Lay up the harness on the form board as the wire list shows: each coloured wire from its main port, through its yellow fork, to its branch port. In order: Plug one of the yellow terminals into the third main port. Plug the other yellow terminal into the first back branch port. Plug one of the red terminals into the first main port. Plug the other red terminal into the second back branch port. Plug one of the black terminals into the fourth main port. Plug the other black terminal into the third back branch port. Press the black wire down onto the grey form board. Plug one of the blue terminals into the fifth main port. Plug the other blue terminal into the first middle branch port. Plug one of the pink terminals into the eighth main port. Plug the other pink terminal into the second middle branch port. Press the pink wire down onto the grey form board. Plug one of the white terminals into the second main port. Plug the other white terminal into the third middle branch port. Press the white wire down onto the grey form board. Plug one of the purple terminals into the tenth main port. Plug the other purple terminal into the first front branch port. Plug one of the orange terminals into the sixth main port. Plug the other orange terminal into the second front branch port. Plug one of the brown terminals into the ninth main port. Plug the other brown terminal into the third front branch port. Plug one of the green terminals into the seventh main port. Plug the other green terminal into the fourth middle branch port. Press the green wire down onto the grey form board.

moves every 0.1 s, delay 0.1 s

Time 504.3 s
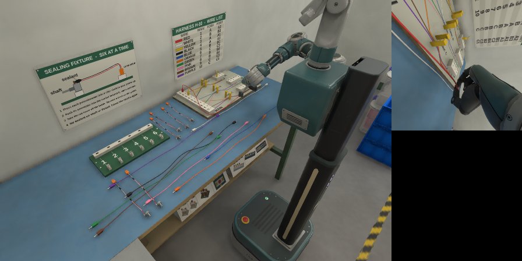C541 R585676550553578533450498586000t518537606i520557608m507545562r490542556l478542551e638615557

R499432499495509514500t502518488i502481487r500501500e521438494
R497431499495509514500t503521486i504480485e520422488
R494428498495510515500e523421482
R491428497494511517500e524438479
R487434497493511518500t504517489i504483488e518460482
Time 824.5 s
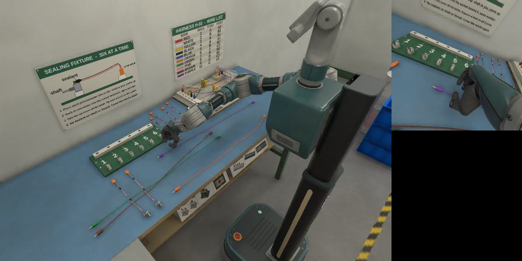C541 R470694448478596482437501578010t518530607i518565608m507544574r490541566l479539559e556646495

hold
hold
R494508492496500505500
R488516485492500510500
R485523480489500512500
R485523481490500512500
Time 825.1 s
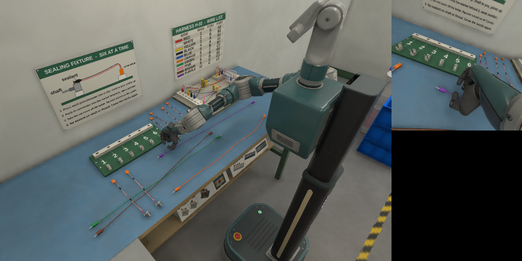C541 R467698445470592475437501577010t518530607i518565608m507544574r490541566l479539559e557652493

R490522488493500508500
R496517495e509522491
R500509499499500502500
R501504500
Ri500499500
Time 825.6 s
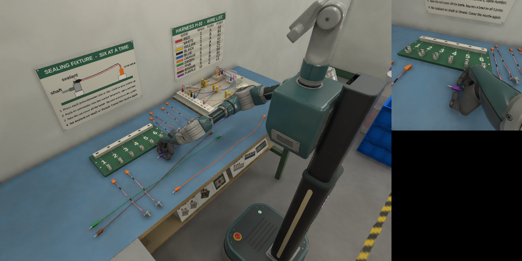C541 R463706440462587468437501577009t518530606i518565608m507544574r490541566l479539559e560660489

hold
hold
R501501500500501499500t499505500i500495500
R501500500
hold
Rt500502500i501495500
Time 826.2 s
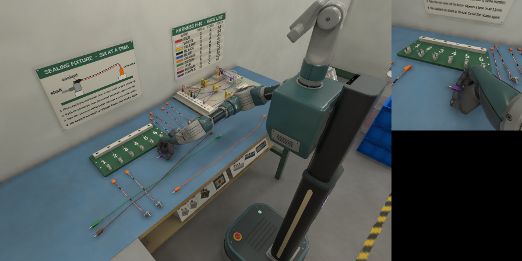C541 R463706440462587468437501578004t517534606i518560608m507544574r490541566l479539559e560660489

Ri501495500
Rt500502500i501495500
Rt500498500i500499500
Rt500507495i501493495m500500498r500500499l500500499
Rt502516490i503485489m500500497r500500497l501500497
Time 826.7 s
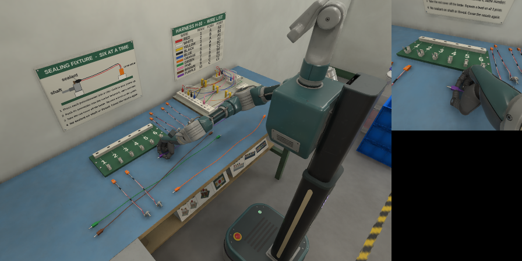C541 R463706440462587468437501578001t518534606i519556608m507544574r490541565l479539559e560660489

Rt503522486i504481485m500500497
Rt502517490i503484489m500500497r500500497l501501497
R500493499t501513493i502488492m500500497r500500497l501501497
R500482499t501508496i501491495m500500497
R502471501501499500500m500500497r500500497l500500498
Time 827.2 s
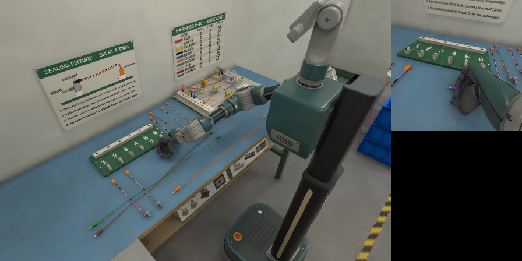C541 R463703440462587468437501578000t518536605i520556608m507544569r490541561l479540555e560659490

R505465504502498499500m500500497l500500498e496482512
R510461511504496498500m500500497r500501497l500500498e499476520
R518457520507493497500
R525455528510490497500t501512495i502488494m500500497l500501499
R529454531511488496500t501514493i503486492m500501498r499501498l500501499
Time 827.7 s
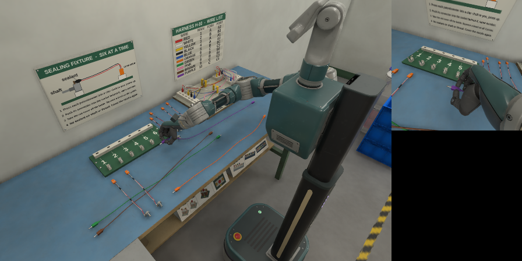C541 R469683448468591473430497572000t518535606i519556608m507544565r490541557l479540552e562648501

R530457533512487495500t502516491i503484490m500501498e520462538
R531459535513486495500t502518489i501483487r499501499l500501499
R533464537514485495500t504520487i504480485r500501499
R536470539514484494500t504522485i505479483
R538479542515484493500e541470532
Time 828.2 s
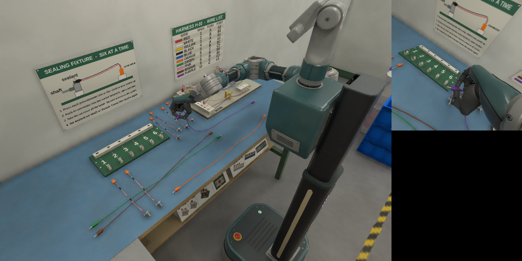C541 R486664467481597487414490551000t517536606i519556609m507545563r490543556l478542551e575631518

R539486544516483494500e545474528
R540494544516483494500e551480526
R541500544516483493500t504521486i504480484e552485521
R541504544517483493500t504517490i504483488m500501499r500501499e555489518
R540505544517483494500t503512493i502487491m500501498l500501499e555490513
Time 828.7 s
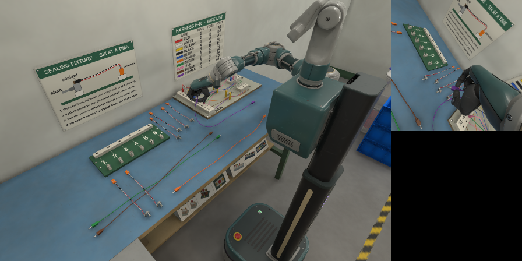C541 R508662490493599510403491520000t517536606i519556609m507545563r490543556l478542551e600621530

R540505544516483494500t503510495i502489493m500500499e558492510
R540506544516483493500e559492507
R538506541515484494500m500500501l500499501e554492502
R532504534513486495500e545494499
R522502523509491496500
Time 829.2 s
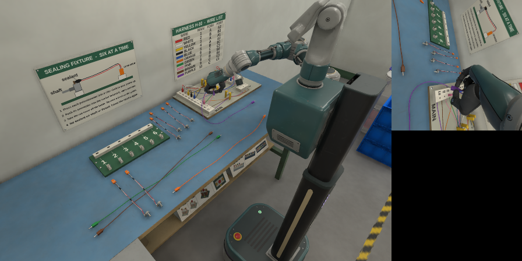C541 R528664512496594534400499491000t518535606i520556609m507545562r490544555l478542551e627617533

R510502510505496498500
R502500501502499499500
R499500498
hold
hold
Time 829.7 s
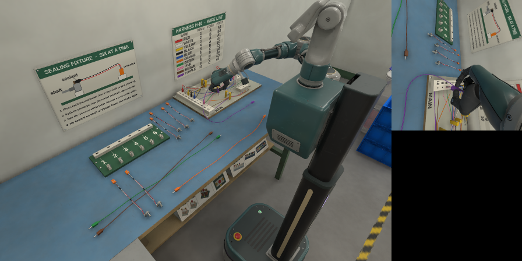C541 R530664515497593538401502487000t518535606i520556609m507546562r490544555l478542551e630617532

hold
hold
hold
hold
hold
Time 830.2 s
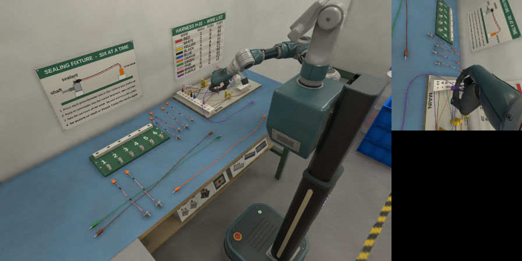C541 R530664515497593538401502487000t518535606i520556609m507546562r490544555l478542551e630617532

R500500498
hold
hold
R500499498
R499500498501499501500
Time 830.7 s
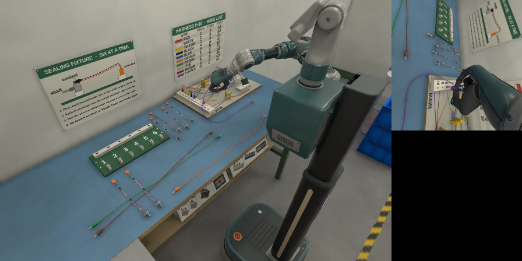C541 R530665515497593538401502487000t518535606i520556609m507546562r490544555l478542551e630617532

R497504500506494504500
R496510503511489508500
R495514505515486510500t503512494i501488491r500500501
R495515505516485511500
R494514504516485511500
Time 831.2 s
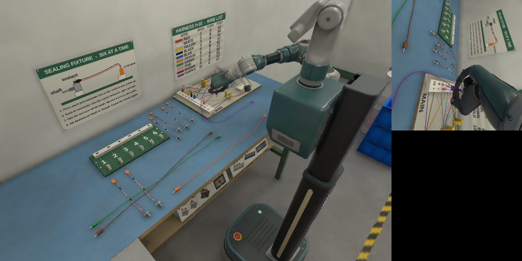C541 R527669517478583552405494469000t519535606i520555608m507546562r490543556l478542551e635622531

R494514505515485511500i501488492
R493514505515485511500t502511495i501489493
R494515505516485511500t502512494i501488492
R494515505516485511500
R495514505515485511500t502515492i503487491
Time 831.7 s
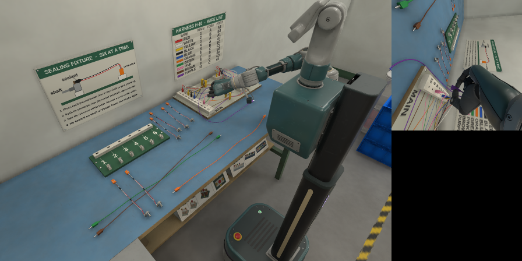C541 R523676521450560562418490443000t519535607i520555608m507546562r490544556l478542551e642630529

R496509503510490508500t501511495i501489493
hold
R499499499501499501500t501511494i502490493
Ri501489493
hold
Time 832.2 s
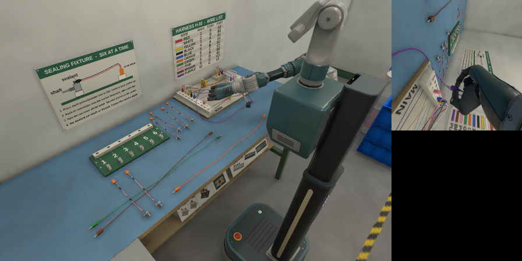C541 R521678522440551562425490435000t519535607i520555608m507546562r490544556l478542551e644634528

hold
hold
hold
hold
R500509499501500499500
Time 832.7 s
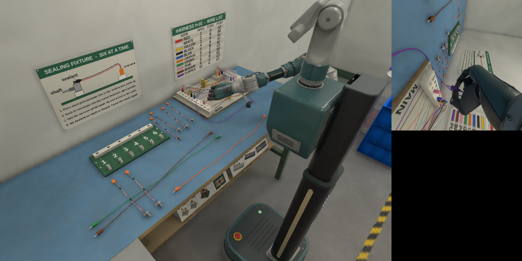C541 R521678522440551562425490435000t519535607i519555608m507546562r490544556l478542551e644634528

R500519500502501499500
R500525500503501499500
R500524500503501500500
R500518499502500500500
R500511499e499506498
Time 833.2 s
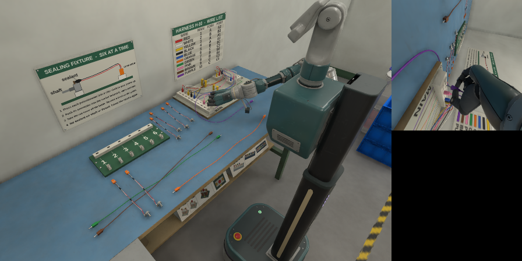C541 R522688523441550564424493435000t519535607i519555608m507546562r490544556l478542551e644641526

R500504499e499499500
hold
hold
hold
R500503498
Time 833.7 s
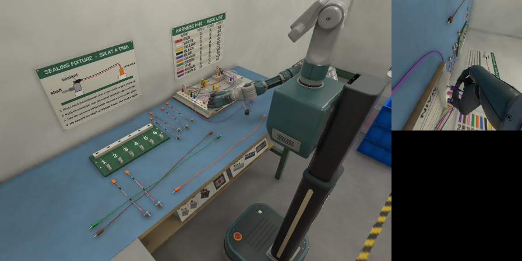C541 R522689523441549564424493435000t519535606i519555608m507546562r490544556l478542551e643641526

R499506498
R499508498t501512494i502489492
R499508499t502514493i503486491
R500509499t502516491i503485489
R500510499t503518489i504483487
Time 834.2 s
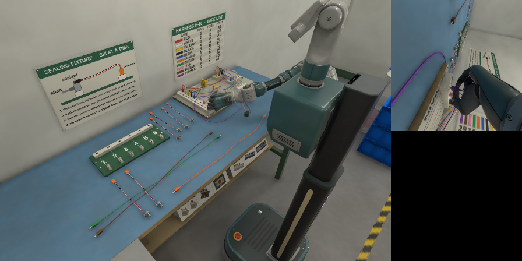C541 R521692522441549564424493435000t517535606i519555608m507546562r490544556l478542551e643643525

R501509499t504521487i505481485
Rt505523485i505479483
hold
Rt505522486
hold
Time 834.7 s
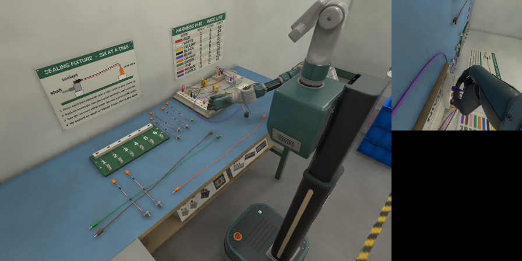C541 R521693522441549564424493435000t517535606i519556608m507546562r490544556l478542551e643644525

Rt504520488i504481486
R501503499t502509496i502491495
R501501499t500499500i499500500
R501500499i499501500
Rt500498500i499502500
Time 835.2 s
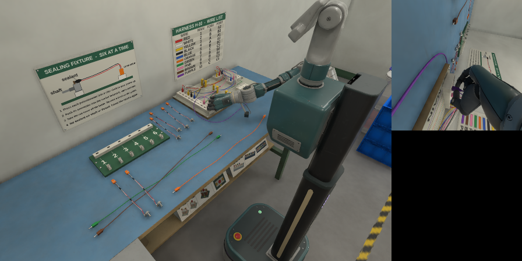C541 R521693522441550564424493435002t516534606i518557609m507546562r490544556l478542551e643644525

R503495495t501497501i500502500
R507488491t500495500i499505499m500500501
R510483488t500497500i499506499m500499505r500500503l500500503
R510483488t500499500i499504500m500498507r500498506l500499504
R507489491m500498507r500497507l501498506
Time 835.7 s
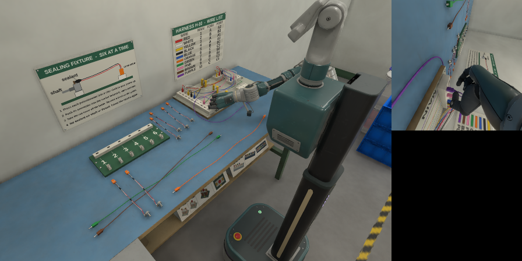C541 R525687519441549564424493435009t517530607i518563608m507544567r490543559l477541553e646641525

Rm500499507r500499504l501499503
Rr500500502
Rr500500502l500500502
R500499499i500500499
hold
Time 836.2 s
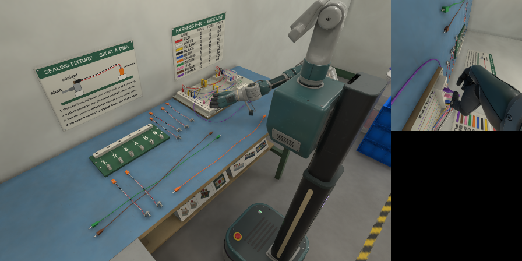C541 R526686518441550564424493435008t517530607i518563608m507543573r490541564l478540558e647640525

Rr500499501l501500501
R500499499m500500501r500499501
hold
R500499499r500500501l500499501
hold
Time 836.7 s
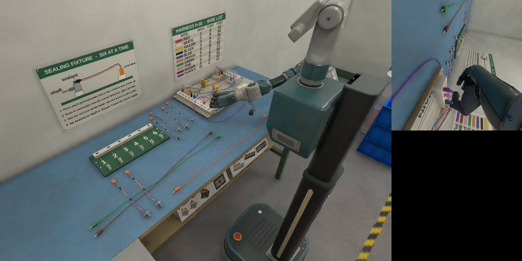C541 R526686518441550564424493435008t517530607i518563608m507543574r490540566l479540559e647640525

hold
hold
hold
R501484497
R502468497500501500500
